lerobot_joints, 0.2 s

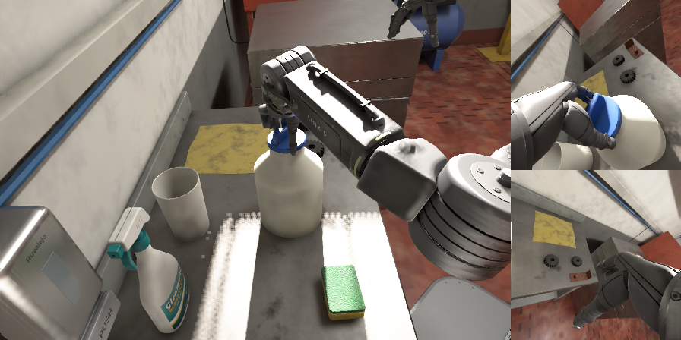R joints 152 7 -109 103 -68 70 -93, 405 70 333, 0 0 -100, 100 0 0, 81, tips 13 -10 103, 18 89 104, 3 90 105, -11 90 102, -24 88 86. L joints 3 103 8 103 115 -63 -17, 459 410 228, -1 1 -100, -87 49 1, 71, tips 13 1 104, 20 -83 105, 4 -83 105, -8 -36 47, -18 -35 43. Torso joints 728. Camera 55 791 622, 62 -45 -65, -65 -75 -11
{"right_j1.pos": 152.3, "right_j2.pos": 7.3, "right_j3.pos": -109.4, "right_j4.pos": 102.7, "right_j5.pos": -67.6, "right_j6.pos": 70.3, "right_j7.pos": -92.8, "right_grip.pos": 100, "right_thumb_x.pos": 12.5, "right_thumb_y.pos": -10.3, "right_thumb_z.pos": 103.3, "right_index_x.pos": 17.8, "right_index_y.pos": 89.0, "right_index_z.pos": 104.3, "right_middle_x.pos": 3.3, "right_middle_y.pos": 89.6, "right_middle_z.pos": 105.3, "right_ring_x.pos": -10.6, "right_ring_y.pos": 89.9, "right_ring_z.pos": 102.2, "right_little_x.pos": -23.7, "right_little_y.pos": 87.8, "right_little_z.pos": 85.8, "left_j1.pos": 3.3, "left_j2.pos": 102.7, "left_j3.pos": 7.7, "left_j4.pos": 102.9, "left_j5.pos": 114.7, "left_j6.pos": -62.6, "left_j7.pos": -16.7, "left_grip.pos": 88, "left_thumb_x.pos": 13.5, "left_thumb_y.pos": 0.9, "left_thumb_z.pos": 104.5, "left_index_x.pos": 19.8, "left_index_y.pos": -83.3, "left_index_z.pos": 104.9, "left_middle_x.pos": 4.3, "left_middle_y.pos": -82.5, "left_middle_z.pos": 105.2, "left_ring_x.pos": -8.2, "left_ring_y.pos": -35.6, "left_ring_z.pos": 47.3, "left_little_x.pos": -18.3, "left_little_y.pos": -34.7, "left_little_z.pos": 42.9, "t1.pos": 728.3}

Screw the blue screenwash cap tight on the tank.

{"right_j1.pos": 152.3, "right_j2.pos": 7.3, "right_j3.pos": -109.4, "right_j4.pos": 102.8, "right_j5.pos": -67.5, "right_j6.pos": 70.4, "right_j7.pos": -92.8, "right_grip.pos": 100, "right_thumb_x.pos": 12.5, "right_thumb_y.pos": -10.3, "right_thumb_z.pos": 103.3, "right_index_x.pos": 17.8, "right_index_y.pos": 89.0, "right_index_z.pos": 104.3, "right_middle_x.pos": 3.3, "right_middle_y.pos": 89.6, "right_middle_z.pos": 105.3, "right_ring_x.pos": -10.6, "right_ring_y.pos": 89.9, "right_ring_z.pos": 102.2, "right_little_x.pos": -23.7, "right_little_y.pos": 87.8, "right_little_z.pos": 85.8, "left_j1.pos": -18.8, "left_j2.pos": 107.9, "left_j3.pos": 23.2, "left_j4.pos": 88.8, "left_j5.pos": 137.7, "left_j6.pos": -73.0, "left_j7.pos": -58.9, "left_grip.pos": 70, "left_thumb_x.pos": 14.0, "left_thumb_y.pos": -34.8, "left_thumb_z.pos": 100.5, "left_index_x.pos": 18.0, "left_index_y.pos": -62.8, "left_index_z.pos": 106.1, "left_middle_x.pos": 4.9, "left_middle_y.pos": -65.3, "left_middle_z.pos": 104.1, "left_ring_x.pos": -8.2, "left_ring_y.pos": -35.8, "left_ring_z.pos": 47.1, "left_little_x.pos": -17.9, "left_little_y.pos": -34.0, "left_little_z.pos": 43.5, "t1.pos": 728.3}
